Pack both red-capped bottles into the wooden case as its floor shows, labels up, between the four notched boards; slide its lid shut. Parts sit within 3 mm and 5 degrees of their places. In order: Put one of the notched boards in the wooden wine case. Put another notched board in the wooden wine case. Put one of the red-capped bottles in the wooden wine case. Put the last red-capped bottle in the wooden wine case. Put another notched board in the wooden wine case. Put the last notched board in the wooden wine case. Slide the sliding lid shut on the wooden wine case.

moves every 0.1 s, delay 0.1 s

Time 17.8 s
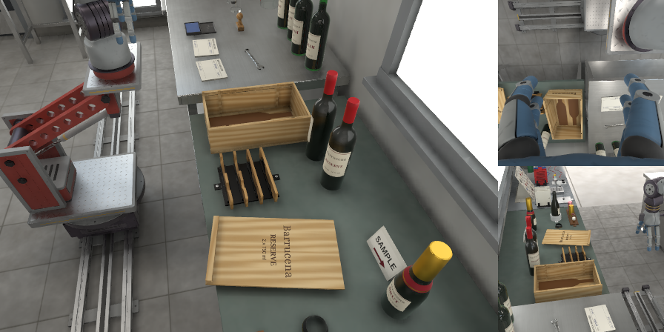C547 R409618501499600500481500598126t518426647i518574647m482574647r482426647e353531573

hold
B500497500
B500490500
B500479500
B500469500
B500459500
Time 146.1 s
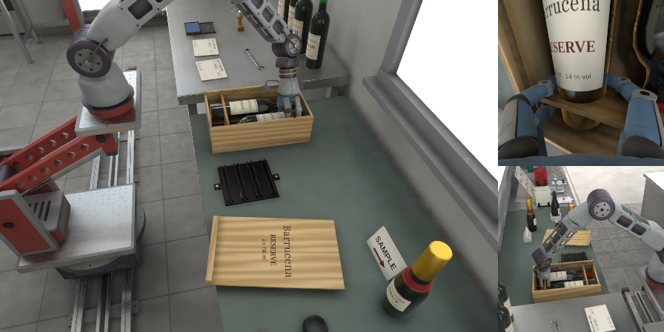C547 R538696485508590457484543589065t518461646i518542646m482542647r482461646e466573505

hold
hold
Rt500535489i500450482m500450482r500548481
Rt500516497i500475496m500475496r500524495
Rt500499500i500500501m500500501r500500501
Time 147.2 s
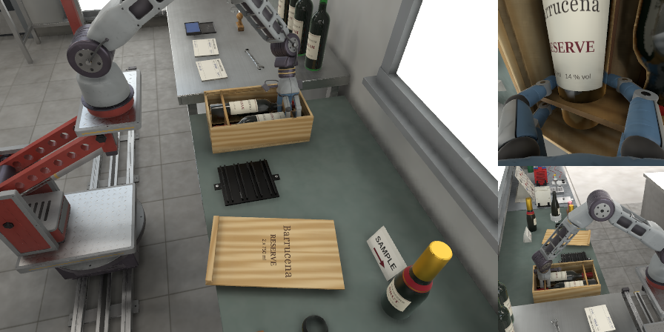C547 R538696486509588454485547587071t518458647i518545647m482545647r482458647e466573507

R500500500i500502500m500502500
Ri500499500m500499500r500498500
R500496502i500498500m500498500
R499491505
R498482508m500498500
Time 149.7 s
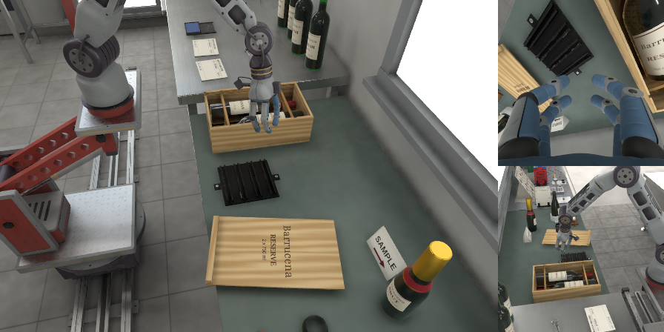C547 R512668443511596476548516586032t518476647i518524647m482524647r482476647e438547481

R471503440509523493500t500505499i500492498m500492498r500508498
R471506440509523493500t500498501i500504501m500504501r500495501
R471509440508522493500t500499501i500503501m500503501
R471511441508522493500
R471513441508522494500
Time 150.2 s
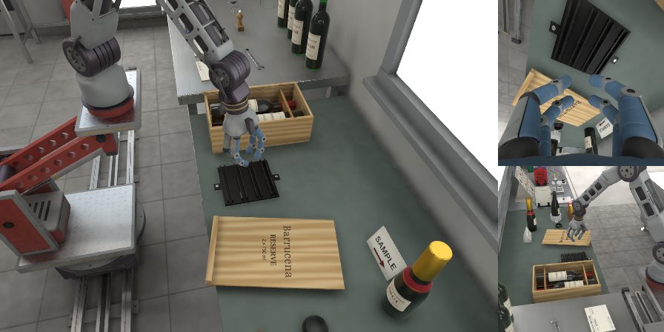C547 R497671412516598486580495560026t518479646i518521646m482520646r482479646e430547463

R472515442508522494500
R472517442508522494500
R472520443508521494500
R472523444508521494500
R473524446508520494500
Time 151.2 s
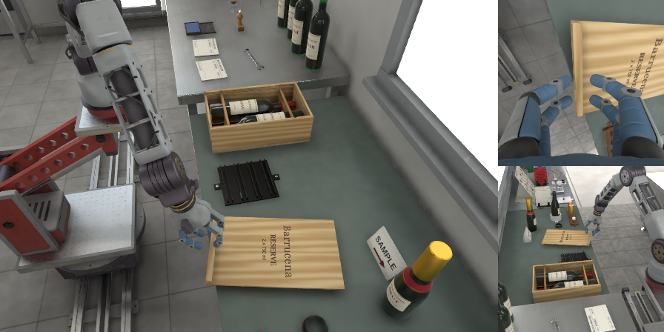C547 R473693362529596499596471496028t518478647i518522647m482521647r482478646e421568425

hold
R500500500
hold
R500501500
R500504501
R500509501
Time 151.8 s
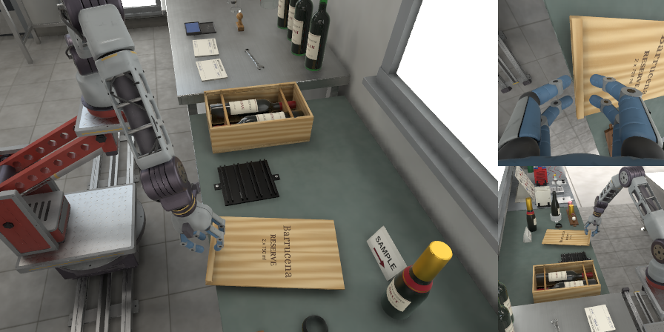C547 R474695362528596499596472495028t518478647i518522647m482521647r482478646e422570423

R502514502
R503518502
R503516501
R502511500
R502506500
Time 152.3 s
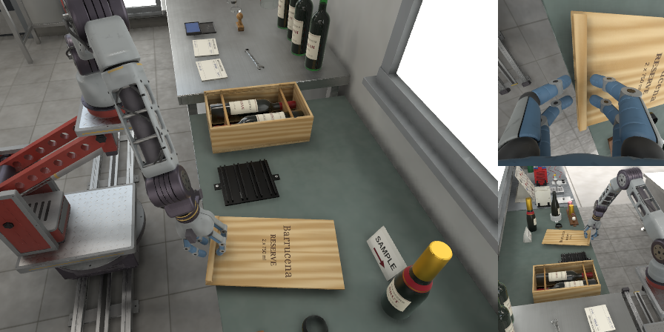C547 R475702363528596499596472495028t518478647i518522647m482521647r482478646e424574421

hold
Rm500501500
R500501500
Rt500502500i500499500m500499500r500501500
Rt500505500i500495500m500495500r500504500
Rt500505500
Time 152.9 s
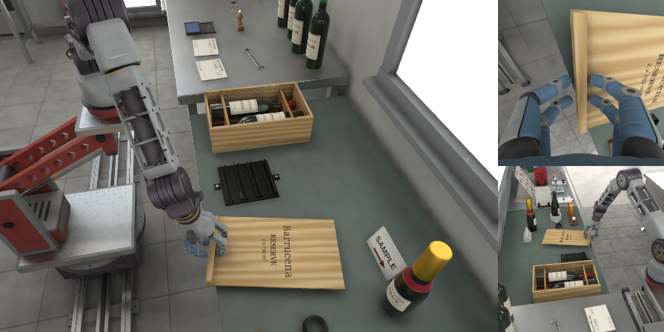C547 R475703363529596499596471495027t518478647i518521646m482522646r482478646e424575421

Rt500505500i500495500m500495500r500504500
Rt500505500i500495500m500495500r500504500
Rt500503500i500494500m500495500r500504501
Rt500500499m500495500r500504501
Rt500500499i500494499m500494499r500505500
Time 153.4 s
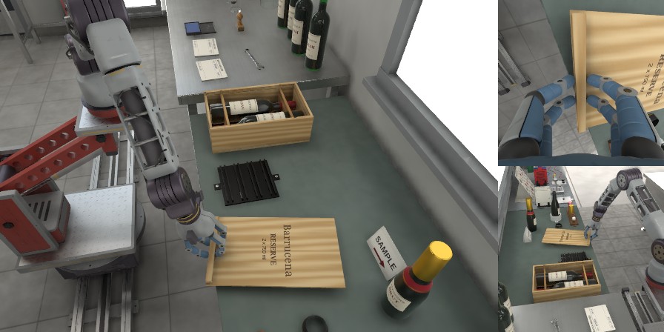C547 R475703362529596499596471495017t518484647i518517647m482516647r482483646e424575421

Ri500493499m500499499r500500499
Ri500498499m500498499r500503499
Rt500514494i500480491m500480491r500522490
Rt500527486i500463477m500463478r500540477
R500499500t500535478i500453464m500453464r500549463
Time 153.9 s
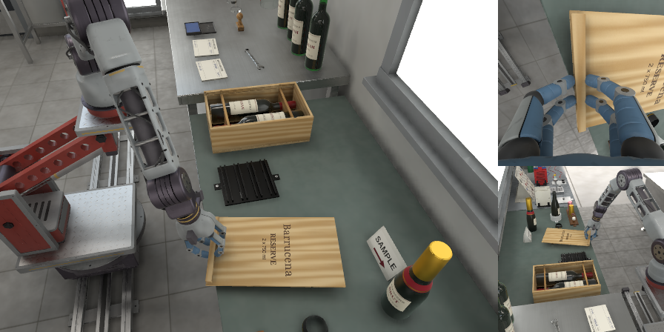C547 R475703362529596499596471495012t518485646i518513646m482513646r482485647e424575421

R500493500t500533480i500454465m500454465r500547465
R499487501
R493481503500499500500t500531481
R484479506500498499500r500545467
R469480511500497499500
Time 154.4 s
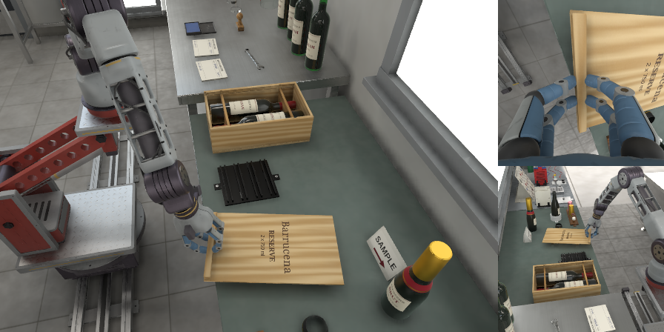C547 R473697364528596499596472496009t518487645i518513646m482513646r482487646e423572422

R456485516500497500500
R448487520500496500500
R446488521500496500500
R445487521500496500500
R446488521500496500500
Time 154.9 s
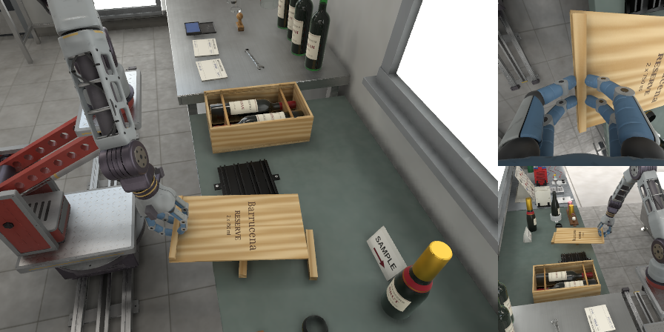C547 R449690373528596501596472502009t518487645i518513646m482513646r482487646e410558429

R445488521500496500500
R446488521501496500500
R446487521501496500500
R446488521500495500500
R445488521500495500500
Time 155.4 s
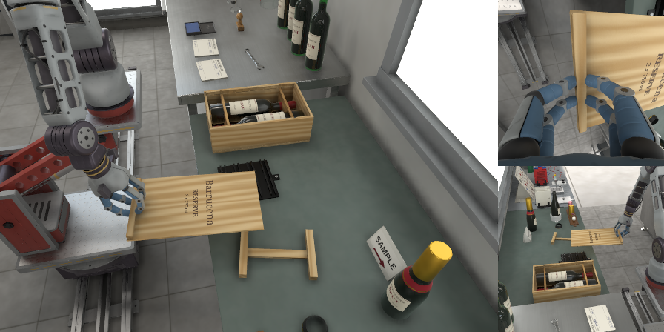C547 R420683384527596503596473510009t518487645i518513646m482513646r482487646e394548437

R446488520501496500500
R448488519501496500500
R452489518500496500500
R464492514
R477494509501498500500
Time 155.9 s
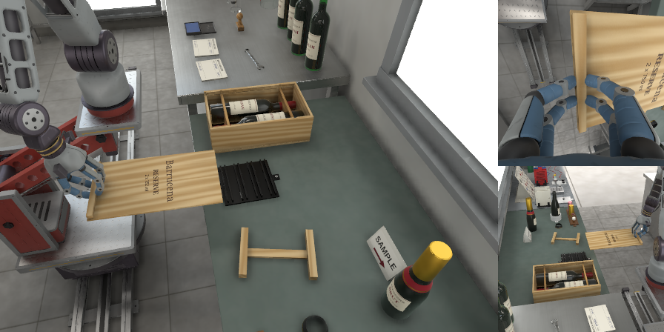C547 R394677395527596504595473517009t518487645i518513646m482513646r482487646e380541447

R489497504
hold
R500500499500500500500
hold
hold
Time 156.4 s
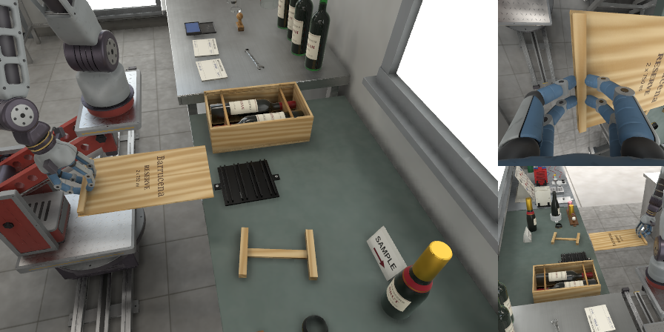C547 R390676396526596505595474518009t518487645i518513646m482513646r482487646e377539449

B500506500
B500516500
Rt500530482i500454464m500454464 B500529500
B500541500
B500551500
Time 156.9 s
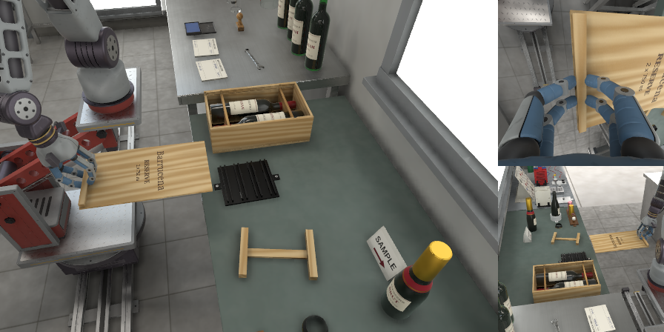C547 R388676404526596505595474518009t518487645i518513646m482513646r482487646e376539455

B500559500
B500564500
B500567500
B500567500
B500565500
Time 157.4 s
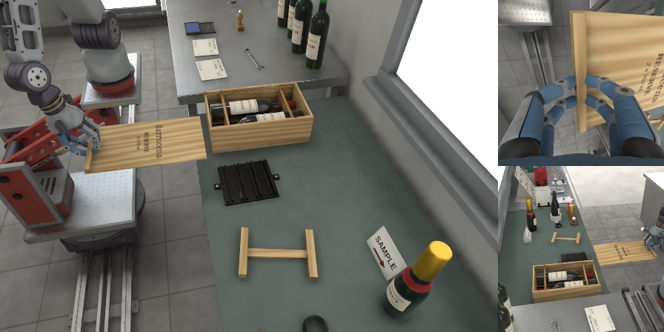C547 R382676436526596505595474518009t518487645i518513646m482513646r482487646e370539485

B499561500
B499555500
B500547500
B501537500
B500526500
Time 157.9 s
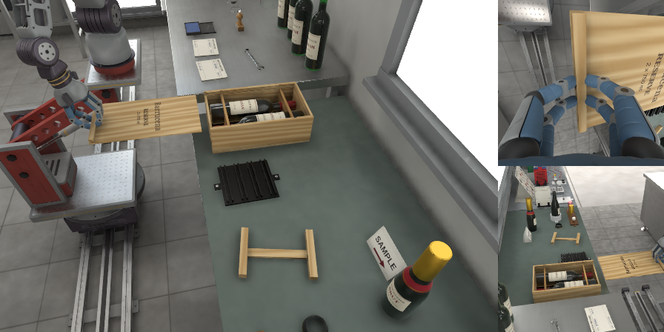C547 R376676465526596505595474518009t518487645i518513646m482513646r482487646e364539515

B499513500
hold
Ri500453463r500545468
hold
hold
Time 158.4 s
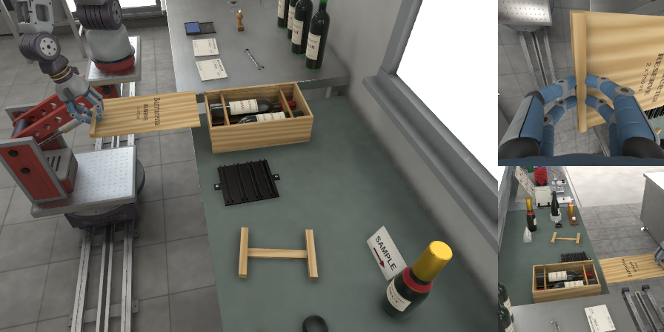C547 R375676469526596505595474518009t518487645i518513646m482513646r482487646e362539522

R501500500
R505502500
R510504501501501499500
R514505502
R515505502501501499500
R514505502
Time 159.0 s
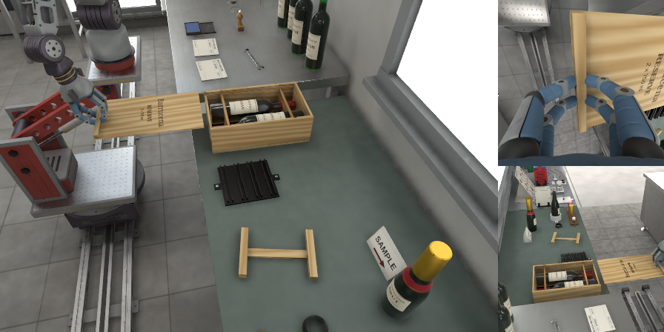C547 R379678470526596505595473517009t518487645i518513646m482513646r482487646e364540521

R510504502
R507505502
R505506501500500500500
R507505501
R510502502
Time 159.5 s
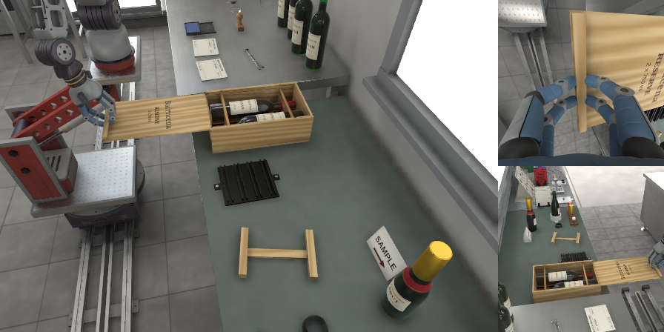C547 R384681470526597506595474516009t518487645i518513646m482513646r482487646e366541519

R510500502
R508500501
R505500500
hold
R500499500
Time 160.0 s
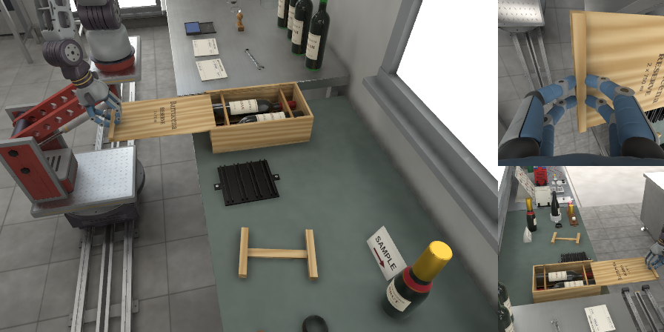C547 R388682471526597506595474516009t518487645i518513646m482513646r482487646e369541518

Rt500530483m500453463r500544469
hold
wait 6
R508500501
R518501503
R534502506
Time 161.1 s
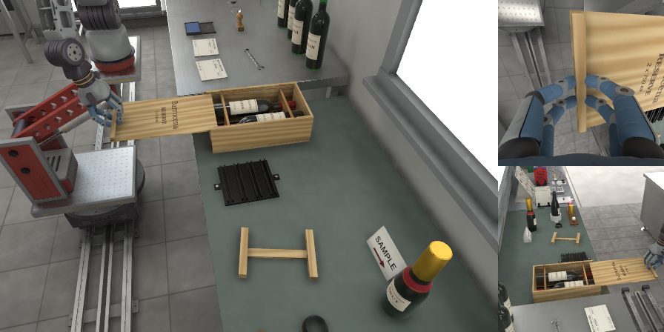C547 R390682471526597505595474516009t518487645i518513646m482513646r482487646e369541519

R548502509
R561502512501500499500
R567501513
R570501513
R570500513
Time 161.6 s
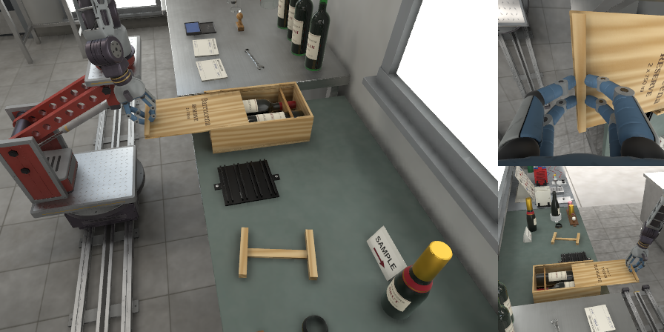C547 R419683476525597506595474516009t518487645i518512646m482513646r482487646e382542520

R571500513
R571500514
R567500513
R560501512
R545501509
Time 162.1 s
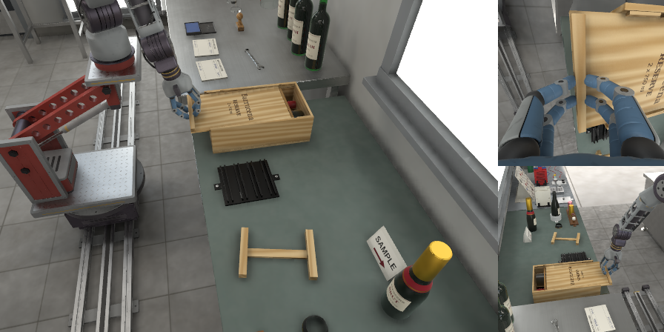C547 R454683483525597506595474516009t518487645i518512646m482512646r482487646e401546523

R531501507
R520501505
R513501504
hold
hold
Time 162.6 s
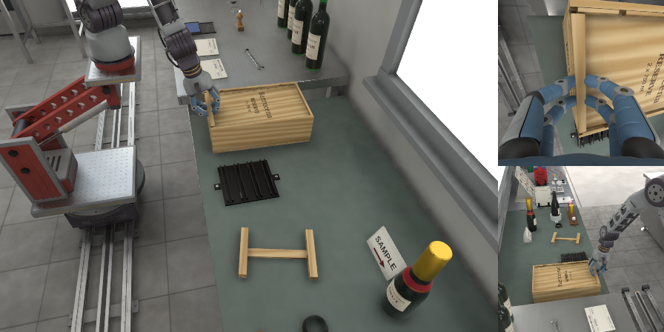C547 R467683485525597506595474516009t518487645i518512646m482512646r482487646e409549525

R501501501
hold
Rt501524488i500462474m500462475r500536479
Rt500508497i500485494m500485494r500514495
Rt500499500i500500501m500500501r500501500
R500500500i500501500m500501500r500501500
R500500500r500501500
R500500500t500501499i500501499m500501499r500501499
R500500500500500500500t500499499i500503499m500503499r500499499
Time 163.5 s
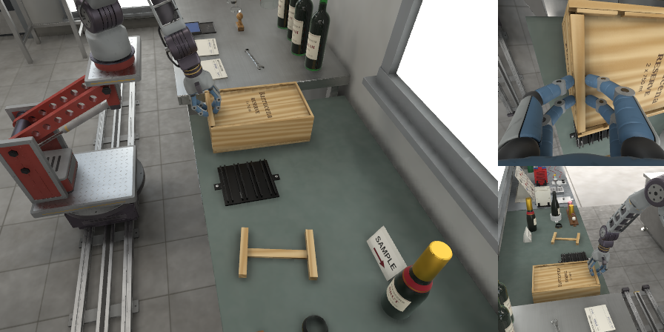C547 R468682485525597506595474516015t518483646i518514647m482514646r482483647e409549525

R500499500t500495500i500508500m500507500r500495499
R499498500t500494500r500495499
R498493499t500494501m500505501r500495500
R498487499t500498500r500498500
R495476499t500501500m500502500
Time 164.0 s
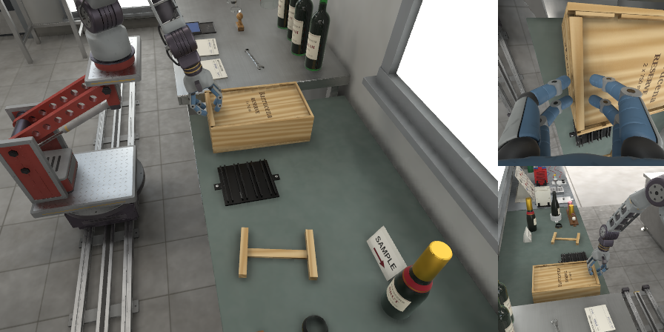C547 R468680485525597506595474516029t518476646i518521646m482521646r482477646e409548526

R491466498t500502500r500501500
R488460498m500501500
R488462498
R490471498
R494481498
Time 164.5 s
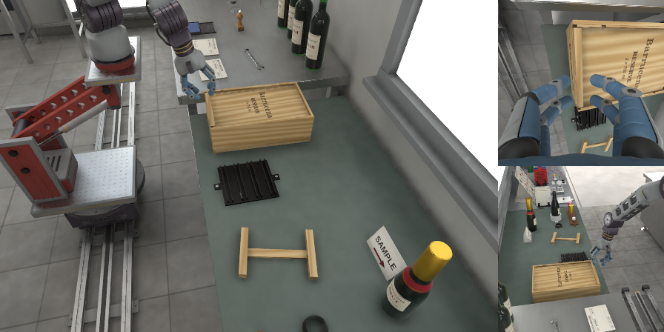C547 R463662485526597506595474516028t518478646i518522647m482522646r482478646e399541533

R497491499
hold
hold
hold
hold
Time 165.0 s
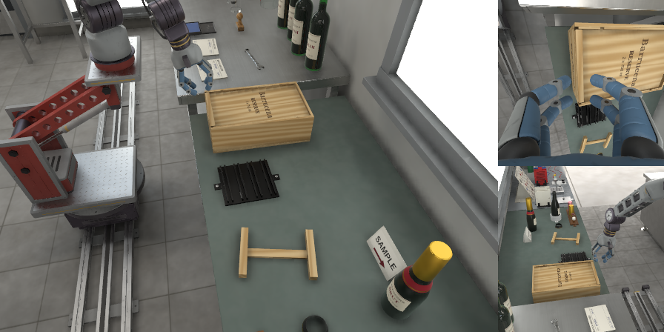C547 R461659484525597506595474516028t518478646i518522647m482522646r482478646e396539535

hold
hold
hold
hold
hold
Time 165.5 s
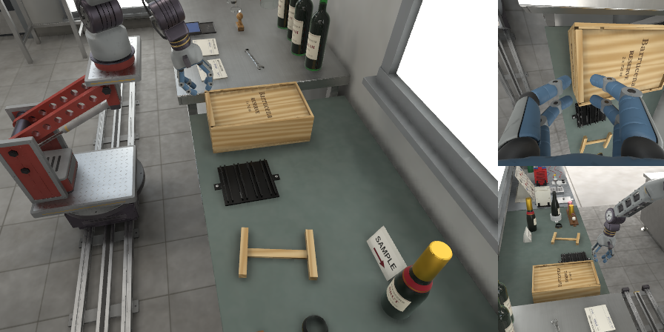C547 R461659484525597506595474516028t518478646i518522647m482522646r482478646e396539535

done
